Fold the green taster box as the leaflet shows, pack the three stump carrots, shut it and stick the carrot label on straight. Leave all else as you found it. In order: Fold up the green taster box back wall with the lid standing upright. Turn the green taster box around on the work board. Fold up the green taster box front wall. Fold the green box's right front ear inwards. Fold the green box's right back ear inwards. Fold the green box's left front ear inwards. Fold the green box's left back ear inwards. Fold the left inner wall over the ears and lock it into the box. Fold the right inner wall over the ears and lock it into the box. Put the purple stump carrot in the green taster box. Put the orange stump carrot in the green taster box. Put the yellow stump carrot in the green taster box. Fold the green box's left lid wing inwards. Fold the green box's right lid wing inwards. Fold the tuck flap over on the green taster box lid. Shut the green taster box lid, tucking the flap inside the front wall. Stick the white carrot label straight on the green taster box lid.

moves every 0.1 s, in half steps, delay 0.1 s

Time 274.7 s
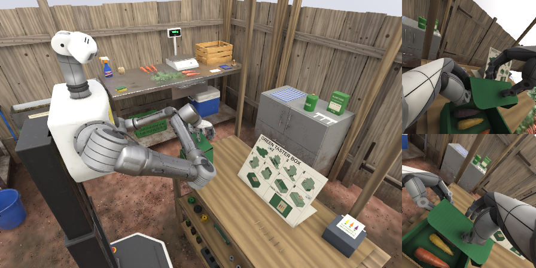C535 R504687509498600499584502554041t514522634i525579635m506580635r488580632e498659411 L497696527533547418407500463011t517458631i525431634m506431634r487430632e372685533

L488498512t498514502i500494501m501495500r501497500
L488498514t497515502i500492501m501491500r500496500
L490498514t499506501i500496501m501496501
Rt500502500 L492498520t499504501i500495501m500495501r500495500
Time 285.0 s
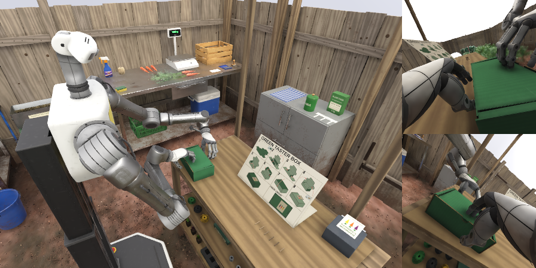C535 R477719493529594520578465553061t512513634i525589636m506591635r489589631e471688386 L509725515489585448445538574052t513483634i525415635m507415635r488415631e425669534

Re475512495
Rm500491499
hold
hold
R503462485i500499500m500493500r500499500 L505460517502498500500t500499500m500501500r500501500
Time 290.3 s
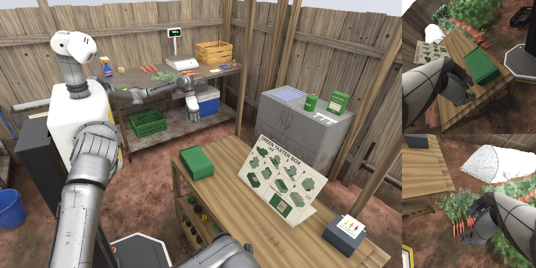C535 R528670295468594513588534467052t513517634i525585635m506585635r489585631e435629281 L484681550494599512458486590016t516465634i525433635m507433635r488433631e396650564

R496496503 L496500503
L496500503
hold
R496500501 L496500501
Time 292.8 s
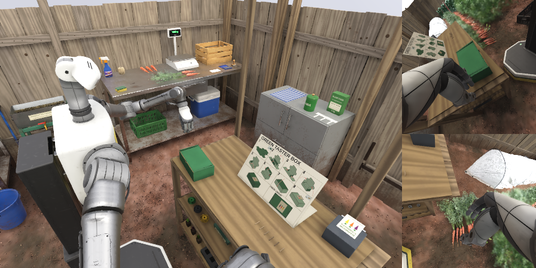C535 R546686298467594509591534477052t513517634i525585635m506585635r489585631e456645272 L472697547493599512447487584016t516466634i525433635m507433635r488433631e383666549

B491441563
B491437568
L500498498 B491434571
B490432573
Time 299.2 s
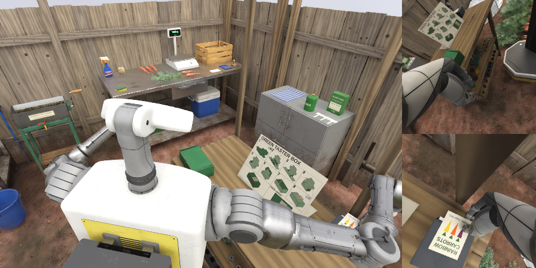C535 R673716392447583482570555546004t517539635i525560636m506558635r489558631e615651332 L416697485487599503403486519016t516466634i525433635m507433635r488433631e353666422

Rt501509497i499496498m500499499
R495498497t502516495i498494497m500498498
R498494498t501515495i499494497
R502488502t501514495m500497498r500499500
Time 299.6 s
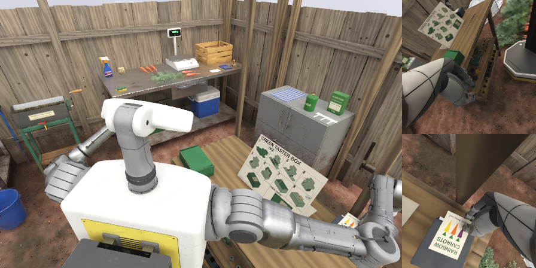C535 R673715392447583482570555546000t517541634i525558635m506557635r489554631e615651332 L416697485487599503403486519016t516466634i525433635m507433635r488433631e353666422

R507478505t501513496m500496499
R505460503t501513496
R495444497t500511496
R483428487500500502500t500511496i499495499m500495498r500499500
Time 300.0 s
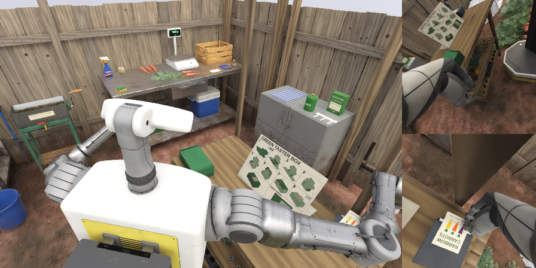C535 R674711393447583482570555546000t517544634i525556634m507556635r489553631e616649332 L416697485487599503403486519016t516466634i525433635m507433635r488433631e353666422

R472416479t500511496
R457412467497498505500t500511496i499494498
R444414460495494507500t500512496r500499500
R432428454493486505500t500512496
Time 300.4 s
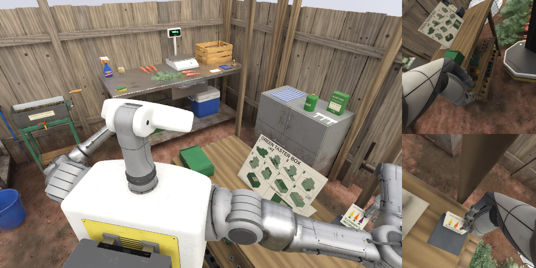C535 R669695389446582481569556546000t517544634i525556635m507556635r489552631e617642322 L416697485487599503403486519016t516466634i525433635m507433635r488433631e352666422

R421446448491478504500t500512496
R416468444491472504500t500512495m499495497
R416484444488466502500t500512495
R415494447488462502500t500512495i499495498
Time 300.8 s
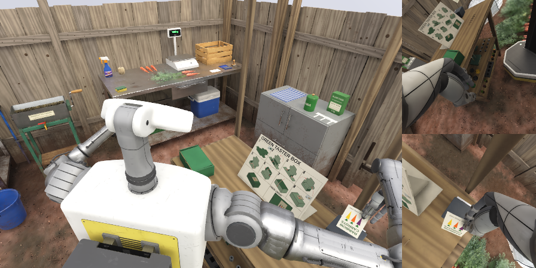C535 R654684378449580469562559552000t517544634i525556635m507556635r489552631e615636307 L416697485487599503403486519016t516466634i525433635m507433635r488433631e353666422

R417498448488462502500t500512496
R417498446488464502500t500512496e487468450
R421498450488466500500t500512496e487464454
R447498467492478501500t499512496e494478477
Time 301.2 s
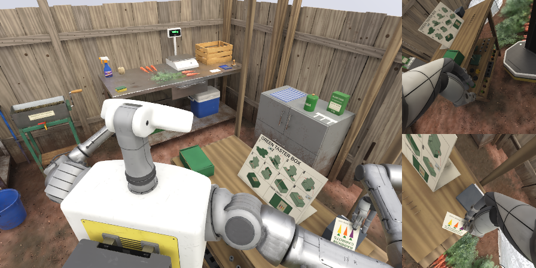C535 R637683367460577450547564561000t517543634i525556635m506555634r489552631e611634295 L416697485487599503403486519016t516466634i525433635m507433635r488433631e353666422

R479498486t499512496e499494496
R497498496498498502500t499512496e503498506
Rt499512496
Rt499512496
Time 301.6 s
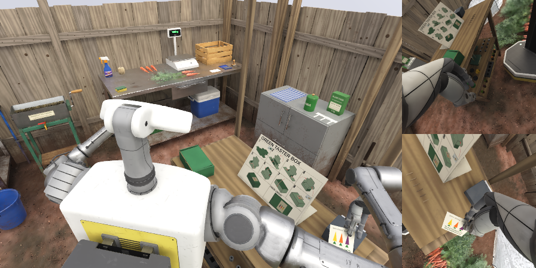C535 R631683362465575443540566563000t517544634i525556635m506555634r489552631e610631291 L416697485487599503403486519016t516466634i525433635m507433635r488433631e353666422

Rt499512496 B501504496
Rt499512496 B503511489
Rt499512496 B505520480
R492496501t499512496 B507527472
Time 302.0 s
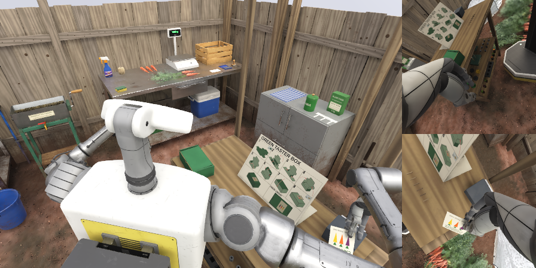C535 R631683360464575444541567563000t517544634i525556635m506555634r489552631e608631290 L417697486487599503403486520016t516466634i525433635m507433635r488433631e352666424

Rt499512496 B510535464
Rt499512496 B512542457
Rt498512496 B514548451
Rt498512495 B516553445
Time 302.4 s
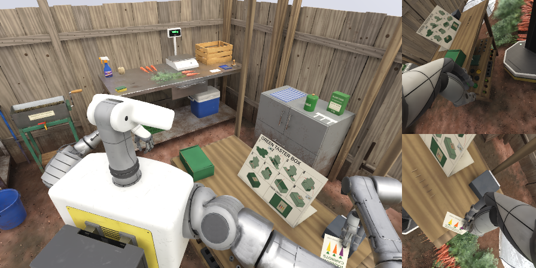C535 R620683350459575448547567558000t517544634i525556635m506556634r489552631e591631282 L419697497487599505406486530016t516466634i525433635m507433635r488433631e350666442

Rt498512495 B518558439
Rt498512495 B519562435
Rt498512496 B520565432
Rt498512496i499495499m500495498 B521568429
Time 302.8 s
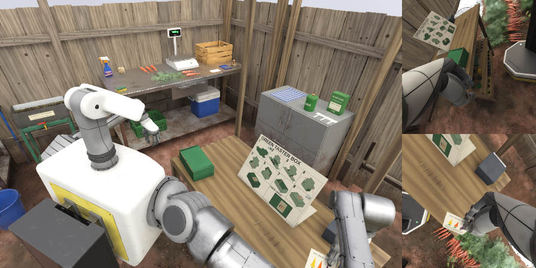C535 R599683335450575456556566549000t517544634i525556635m506556634r489552631e559631273 L428697514488599507412486546016t516466634i525433635m507433635r488433631e350666472

Rt498512496 B521569429
Rt498512495 B522570427
Rt498512495i499495498 B522569428
Rt498513495m499494497 B521567430
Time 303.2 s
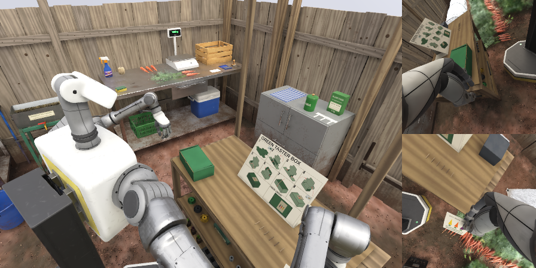C535 R572683322442575467565566536000t517544634i525556636m507555635r489552631e519631270 L442697533490599509424486564016t516466634i525433635m507433635r488433631e356666508

Rt498513496 B520564433
Rt498513495 B519561436
Rt498513495 B517557440
Rt498513495 B515553445
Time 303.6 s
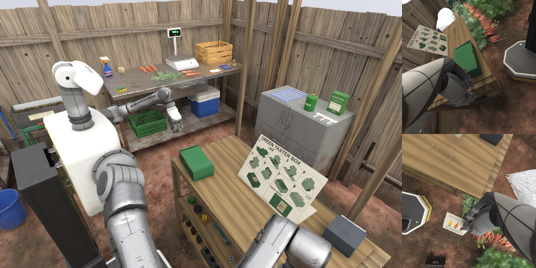C535 R544683315437575479571566522000t517544634i525556635m506555635r489552631e482631274 L458697548492599511438487577016t516466634i525433635m507433635r488433631e370666540

Rt497513495 B514547452
Rt497513495 B512540459
Rt497513495 B509533466
Rt497513495 B506525473
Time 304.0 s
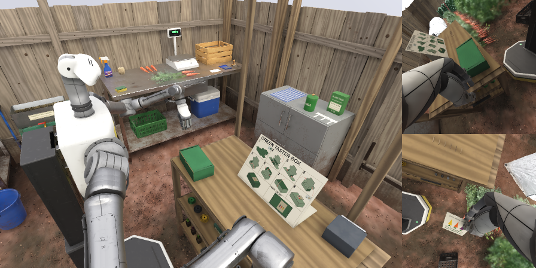C535 R522683314435575489574566512000t517544634i525556635m506555635r489552631e456631282 L472697557493599512450487586016t516466634i525433635m507433635r488433631e384666562

Rt497513495 B505517482
Rt497513495 B503510490
Rt497513495
Rt497513495
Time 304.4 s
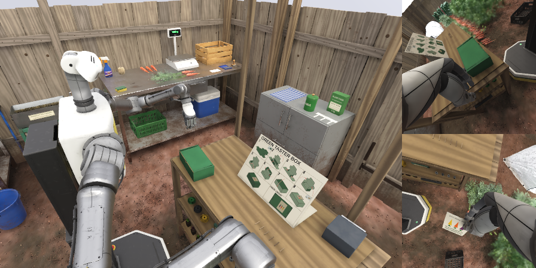C535 R514683314434575492574566507000t517544634i525556635m506555635r489552631e445631286 L478697560494599512455487588016t516466634i525433635m507433635r488433631e390666570

Rt497512495
Rt497512495
Rt496513495
Rt496513495
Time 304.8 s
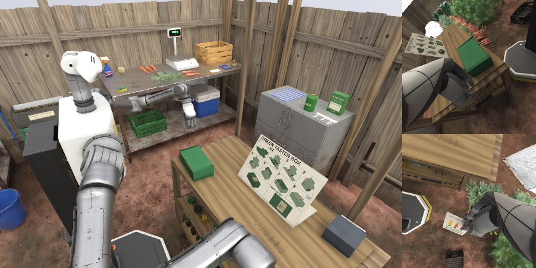C535 R514683313434575493574567507000t517543634i525556635m506555634r489552631e445631286 L478697559494599512455486588016t516466634i525433635m507433635r488433631e390666570

Rt496513495
Rt496513495
Rt496513495
Rt496513495
R499498506500498500500t496513495
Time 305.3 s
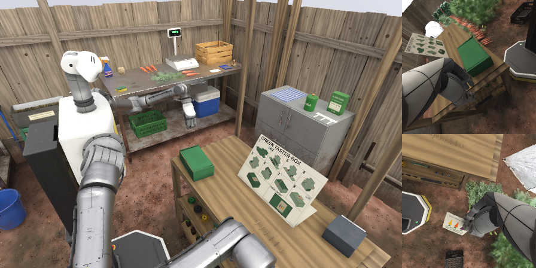C535 R514683314434575493574567507000t517543634i525556635m506555634r489552631e445631286 L478697559494599512455486588016t516466634i525433635m507433635r488433631e390666570

R507498535500484500500t496513495
R514500565500470500500t496513495
R521500581500462500500t496513495
R522500585500460500500t496513495
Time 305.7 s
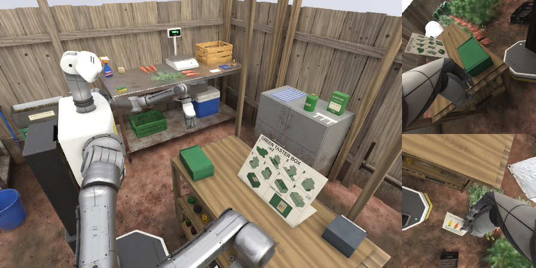C535 R517683322435574483572567518000t517543634i525556635m506555634r489552631e450629287 L478697559494599512455486588016t516466634i525433635m507433635r488433631e390666570

R520500584502460498500t495513495
R517500580502462498500t495512495
R517500580502462500500t495512495
R519500580502462500500t495512495
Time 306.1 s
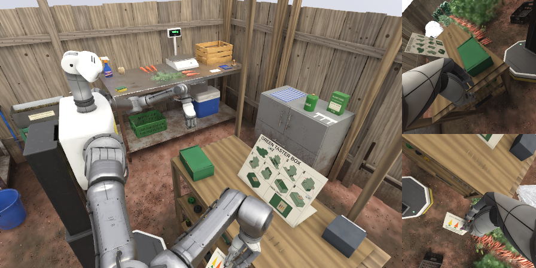C535 R522684339443574464564567538000t517543634i525556635m506555634r489552631e464623292 L478697559494599512455486588016t516466634i525433635m507433635r488433631e390666570

R519500582502462498500t495513496i499496499
R519500582502462498500t495513496
R517502580502462500500t495513496
R517502580502462500500t495513495
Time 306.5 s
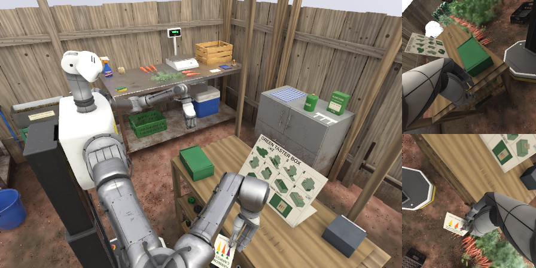C535 R527685355455574450551567554000t517543634i525556636m506555634r489552631e477625299 L479697559494599512455486588016t516466634i525433635m507433635r488433631e390666570

R517500580502460500500t495512495
R517500580502460500500t495512495e562532558
R517502580500462500500t495512496e562516560
R517500578500462500500t495513496e560506560
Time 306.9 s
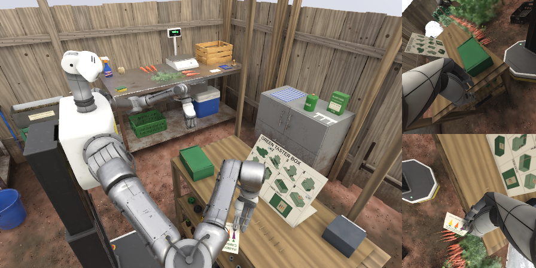C535 R532685371471574439532567567000t517543634i525556636m506555634r489552631e490635310 L478697559494599512455486588016t516466634i525433635m507433635r488433631e390666570

R516500576502462500500t495513496e554510561
R516500576502462500500t495513495e552502561
R516502576502460500500t495512495i499495498e549510566
R516502576502460500500t495512495e545516569
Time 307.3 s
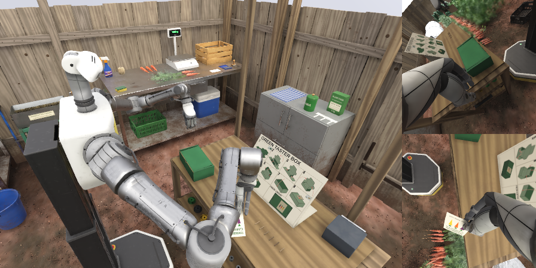C535 R537686388489574433512567573000t517543634i525556636m506555634r489552631e502636323 L478697559494599512455486588016t516466634i525433635m507433635r488433631e390666570

R516502576502462500500t495512495e543504567
R514502575500462500500t495513495e541498568
R512500575500462498500t495513495
R506502574502460498500t495513495
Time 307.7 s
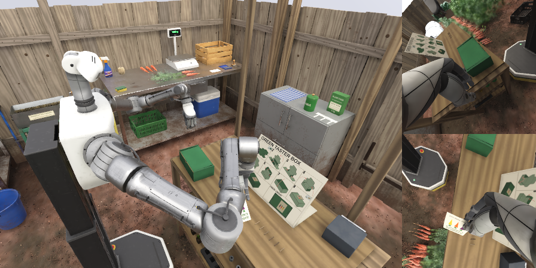C535 R542687404508574433491568573000t517543634i524556635m506555634r489552631e511637337 L478697559494599512455486588016t516466634i525433635m507433635r488433631e390666570

R498502576502460500500t495513495e527510566
R489502573500462500500t495513495e529488566
R483502574500462498500t495513495e524492565
R475504574498462498500t495513495e520504565
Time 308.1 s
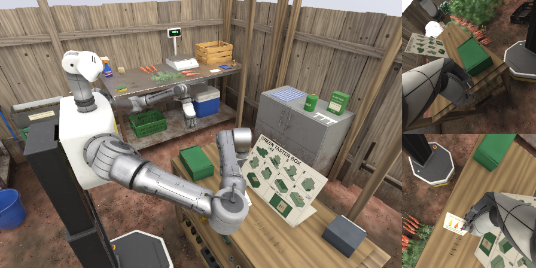C535 R542687420527573438471568567000t517543634i524556635m506555634r489552631e517637350 L478697559494599512455486588016t516466634i525433635m507433635r488433631e389666570

R465504572498462498500t495513495
R458504571498460498500t495513495 L500498492
R450504572498460498500t495513495e515490568 L513502461
R442504572497462496500t495513495e515482568 L524508424500502500500
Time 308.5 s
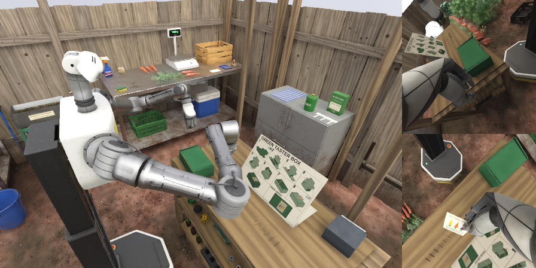C535 R536689437545572447454570555000t517543634i524556635m506555634r489552631e521639364 L479697558494599512455486588016t516466634i525433635m507433635r488433631e390666570

R438504571497462496500t495513495 L533508406
R436506569498462498500t495513496 L535508404500502500500
R436506571498462498500t495513496 L535508404500504500500
R436506571498462498500t495513495e503482581 L530510411
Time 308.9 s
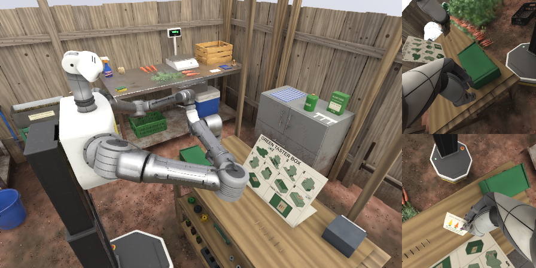C535 R524690453560569460442572538000t517543634i524556635m506555634r489552631e523637379 L486700539494599513457486589016t516466634i525433635m507433635r488433631e397671565

R434504571498462498500t495513495e501474581 L518504442
R436502571497462496500t495512495 L504500477
R436504571497462496500t495512495
R436506571498460498500t495512495
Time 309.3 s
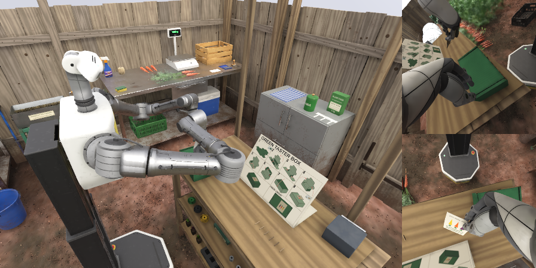C535 R511691469571567477436574518000t517543634i524556636m506555634r489552631e523635397 L489701530494599513458486589016t516466634i525433635m507433635r488433631e403674561

R438506571498460498500t495513496
R438504571498462498500t495513496
R438504569495462497500t495513496
R438504569497460496500t495513495
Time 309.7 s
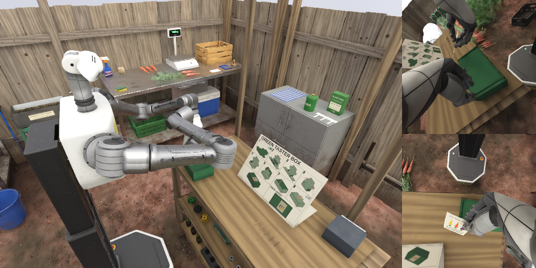C535 R498692486576565496435576498000t517543634i524556636m506555634r489552631e518635414 L489701530494599512458486590016t516466634i525433635m507433635r488433631e403674561

R440504568497460496500t495513495
R445504563498464498500t495512495
R462502538498478500500t495512495m500494497
R486500511t495512495
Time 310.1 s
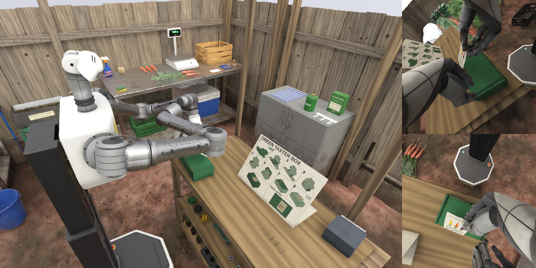C535 R486694501576564514440577478000t517543634i524556636m506555634r489552631e511634430 L489701530494599512458486590016t516466634i525433635m507433635r488433631e403674561

R499498496502498500500t495513495
Rt495513496
Rt495513496
Rt495513496
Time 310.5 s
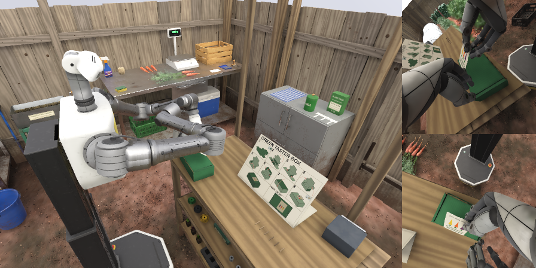C535 R486694501575564516440577478000t517543634i524556636m507554634r489552631e510634432 L489701530494599512458486590016t516466634i525433635m507433635r488433631e403674561

Rt495513495i499494498
Rt495513495
R501498496t495513495 L501498496
Rt495513495
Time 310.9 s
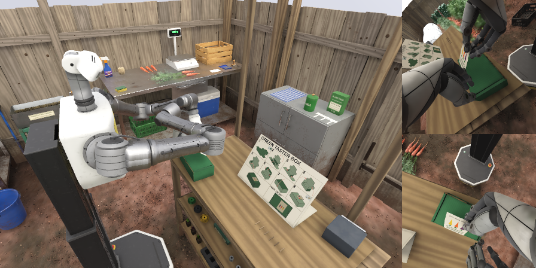C535 R485694502576564516440577478000t517543634i525556636m507554634r489552631e510634432 L489701530494599512458486590016t516466634i525433635m507433635r488433631e403674561

Rt495513495
Rt495513495
Rt495513495
R499508496500502498500t495513495
R501522496499502496500t495513495
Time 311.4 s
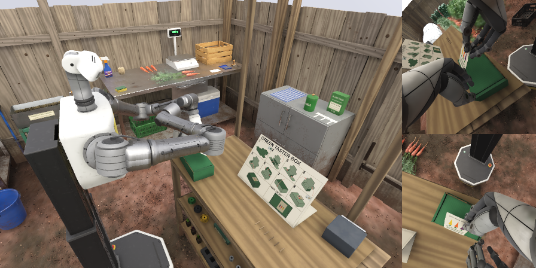C535 R486694501576564516440577478000t517543634i525556636m507554634r489552631e510634432 L489701530494599512458486590016t516466634i525433635m507433635r488433631e403674561

R501532496499504492500t495513495
R501536496499504492500t495513495
R502528498501502494500t495513495
Rt495513495
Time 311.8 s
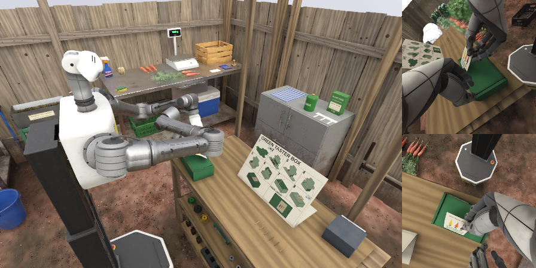C535 R486700501579560513443579478000t517543634i525556636m507554634r489552631e508637433 L489701530494599512458486590016t516466634i525433635m507433635r488433631e403674561

R499500496500500498500t495513495
Rt495513495
Rt495513495
R500502500t495513495
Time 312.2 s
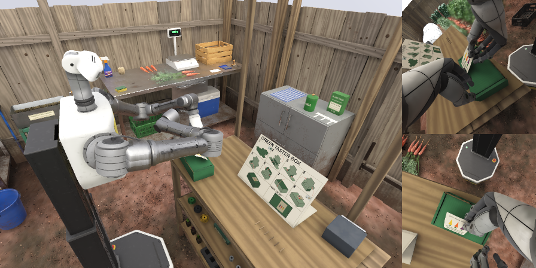C535 R487701501580559513444580478000t517543634i525556636m507554634r489552631e508638434 L489701530494599512458486590016t516466634i525433635m507433635r488433631e403674561

R502508502t495513495
R502514500t495513495
R498516498t495513495
R493518495t495513495 L507500474
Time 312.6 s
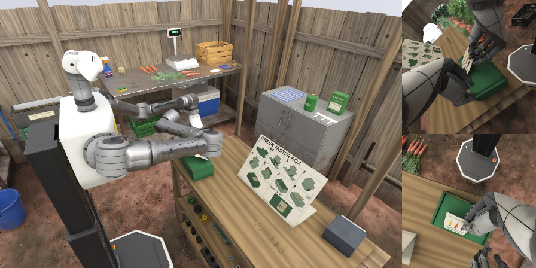C535 R487703502580559513444580478000t517543634i525556636m507554634r489552631e507639434 L489701530494599512458486590016t516466634i525433635m507433635r488433631e403674561

R488518492t495513495 L524508434
R488518490t495513495 L537514404
R490518490t495513495 L543514392e559526446
R490518492t495513495 L536518408
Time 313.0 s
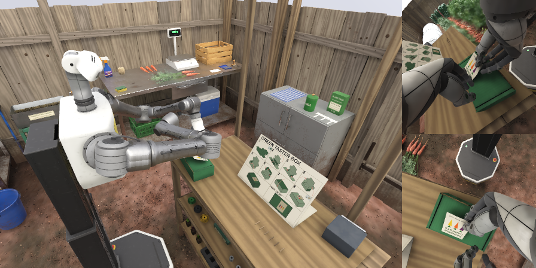C535 R485707501580559513444580478000t517543634i525556636m507554634r489552631e507642434 L494703519494599512458486590016t516466634i525433635m507433635r488433631e409676556

R489518494t495513495 L521528439
R489518496t495513495 L509532470
R489520496t495513495 L500532490
R493516495t495513495 L498530498500498498500
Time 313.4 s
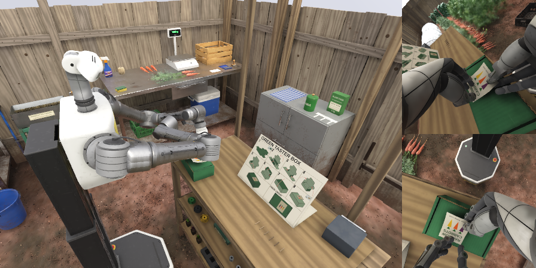C535 R483712500580559513444580478000t517543634i524556636m507554634r489552631e505645434 L499709505494599513458486589016t516466634i525433635m507433635r488433631e416681548

Rt495513495 L498530498
Rt495514495m499498498 L499522496
Rt495514495
Rt495514495m500499499 Li501498502
